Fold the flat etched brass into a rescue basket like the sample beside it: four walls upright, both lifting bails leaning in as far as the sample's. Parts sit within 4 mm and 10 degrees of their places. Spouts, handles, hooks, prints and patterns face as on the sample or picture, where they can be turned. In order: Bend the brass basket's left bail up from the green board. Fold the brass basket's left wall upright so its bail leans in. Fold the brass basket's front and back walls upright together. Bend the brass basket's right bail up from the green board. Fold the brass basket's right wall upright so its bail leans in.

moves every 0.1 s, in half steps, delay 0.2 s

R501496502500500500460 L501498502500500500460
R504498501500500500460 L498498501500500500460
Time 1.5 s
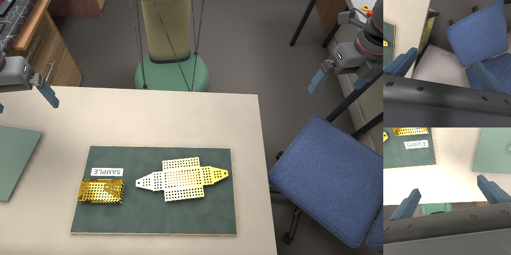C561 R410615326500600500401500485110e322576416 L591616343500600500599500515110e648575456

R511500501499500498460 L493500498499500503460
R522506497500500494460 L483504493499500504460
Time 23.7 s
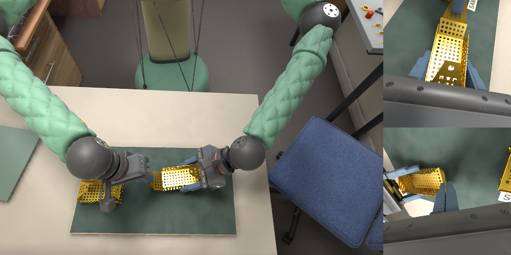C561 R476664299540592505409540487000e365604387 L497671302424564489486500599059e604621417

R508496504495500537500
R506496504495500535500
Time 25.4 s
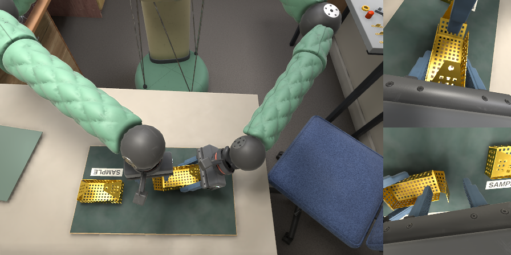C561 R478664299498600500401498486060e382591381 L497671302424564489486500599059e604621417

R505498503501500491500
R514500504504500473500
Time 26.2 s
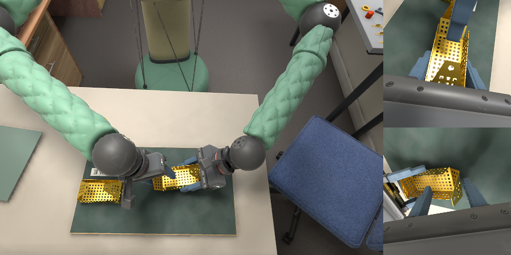C561 R485665300545589507412545487060e369606386 L497671302424564489486500599059e604621417

R518484505503500482500
R516488503501500489500
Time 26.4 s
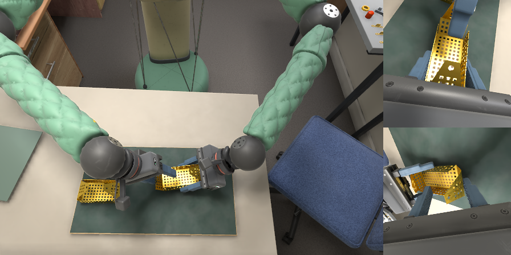C561 R486662301554584508417555488060e367610387 L497671302424564489486500599059e604621417

R514492504
R512494505
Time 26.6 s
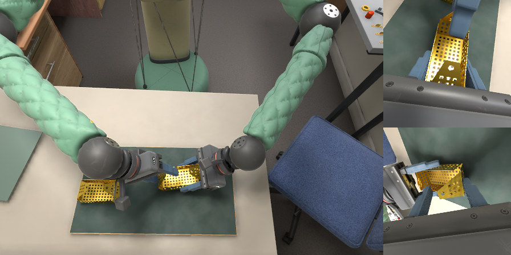C561 R488661301558581508420558489060e367611388 L497671302424564489486500599059e604621417

R509494503
R503492503
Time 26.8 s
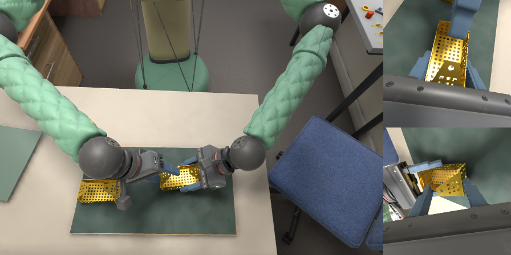C561 R489661301558581508420559488060e368611387 L497671302424564489486500599059e604621417

R496482501
R490466501
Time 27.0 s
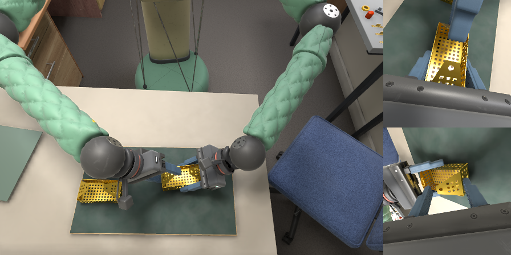C561 R489661301558581508420559488060e368611387 L497671302424564489486500599059e604621417

R485456500
R485456499
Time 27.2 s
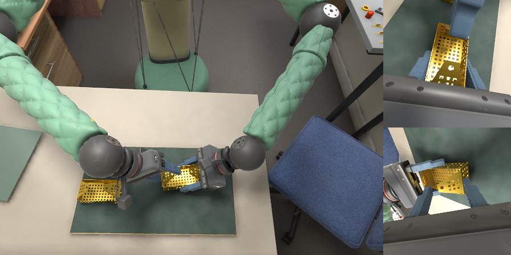C561 R488658301558581508420559488060e367610387 L497671302424564489486500599059e604621417

R487466500
hold
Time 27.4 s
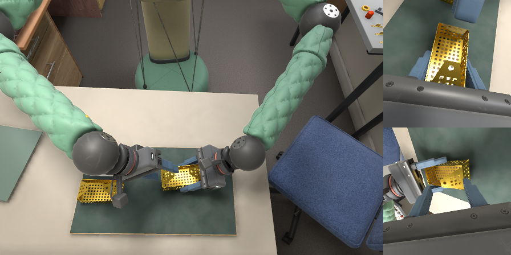C561 R487653301558581508420559488060e366608388 L497671302424564489486500599059e604621417

hold
hold
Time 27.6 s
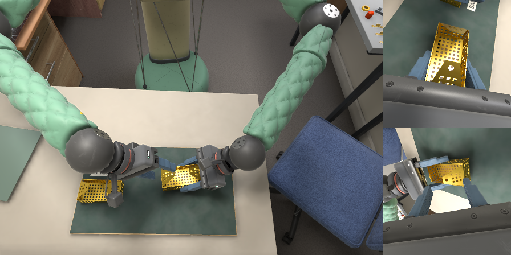C561 R486652301558581508420559488060e365607388 L497671302424564489486500599059e604621417

R494494502500500500510 L501498502500500500532
R485488500
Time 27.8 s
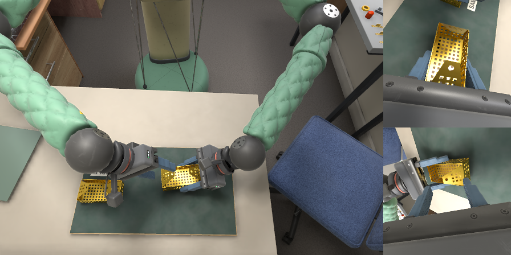C561 R486652301558581508420559488060e365607388 L497671302424564489486500599059e604621417

R472480497
R459474496 L501496502
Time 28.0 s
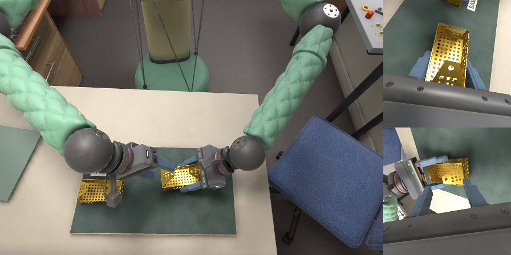C561 R484651300558581508420559489060e364607388 L497672302424564489486500599069e604621417

R450468495e489488504 L508488504
R451466497 L518476505
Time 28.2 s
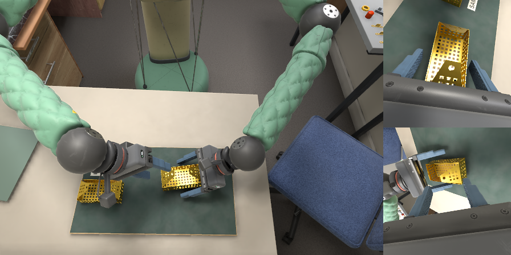C561 R480649300558581508420559489070e362606389 L496672302424564489486500599091e604621417

R455468496 L533458506
R457474497 L545438509
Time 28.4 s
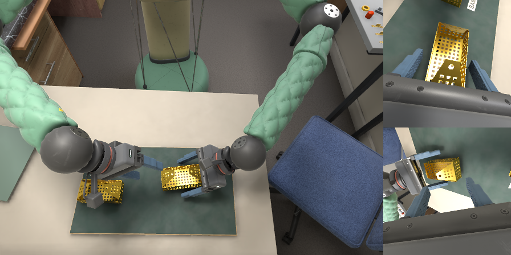C561 R475645299558581508420559488070e359604390 L498670302424564489486500599091e605620417

R472480498 L549420509
R481486500 L553408508e521462506
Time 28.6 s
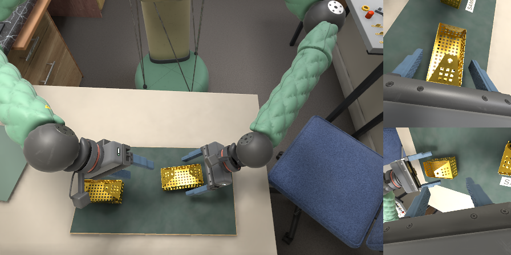C561 R470643298558581508420559488070e356603391 L502664303424564489486500599091e608618419

R492492501 L547410510e515462501
L540418508e511468503
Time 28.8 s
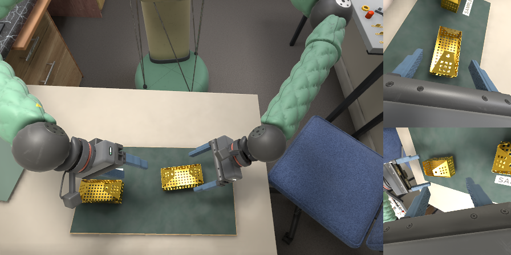C561 R468642298558581508420559488070e355602392 L508655304424564489486500599091e613613421

L527438506
L518458503
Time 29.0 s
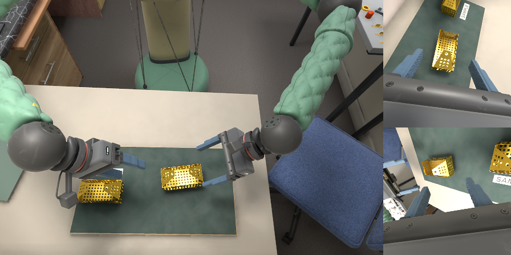C561 R467642298558581508420559489070e355602392 L512647305424564489486500599091e616608422

L508480504
hold
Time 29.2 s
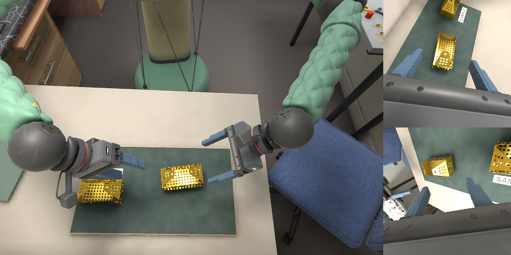C561 R467642298558581508420559489070e355602392 L514642305424564489486500599091e617606423

hold
hold
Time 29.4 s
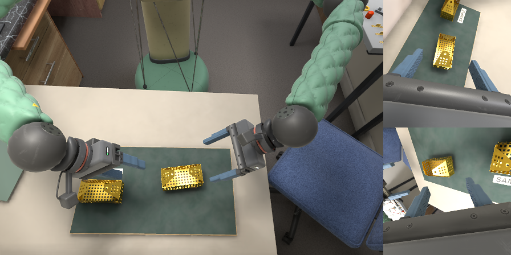C561 R467642298558581508420559489070e355602392 L514641305424564489486500599091e617606423

hold
hold
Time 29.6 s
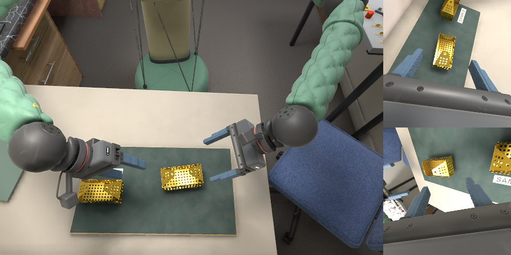C561 R467642298558581508420559489070e355602392 L514641305424564489486500599091e617606423

hold
hold
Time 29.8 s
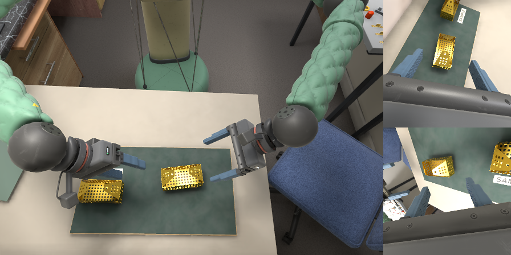C561 R467642298558581508420559489070e355602392 L514641305424564489486500599091e617606423

hold
hold
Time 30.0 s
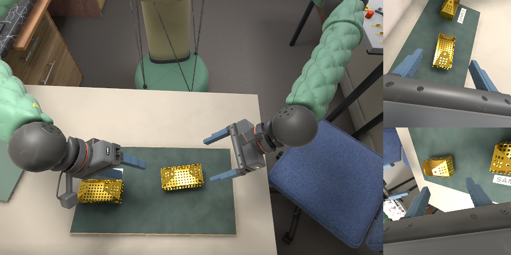C561 R467642298558581508420559489070e355602392 L514641305424564489486500599091e617606423

hold
hold
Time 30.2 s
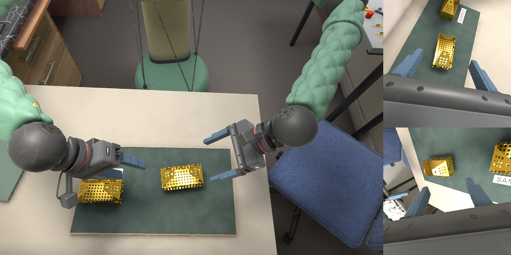C561 R467642298558581508420559489070e355602392 L514641305424564489486500599091e617606423

done
